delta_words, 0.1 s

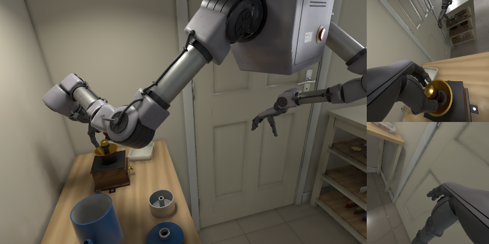R 377 509 969, 0 100 0, -69 0 72, 96, tips 15 -12 123, 26 105 124, 5 106 125, -16 106 122, -40 102 103. L -334 378 719, 0 100 0, -63 0 -77, 45, tips 15 -16 125, 23 -78 126, 5 -74 125, -11 -40 66, -27 -37 60. Base. Camera 1360, -3 41 91, 100 7 0

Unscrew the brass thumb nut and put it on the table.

R right 0 L right 0 close 8t500496500i499506500m500505500r500500500l500501499 B500500500
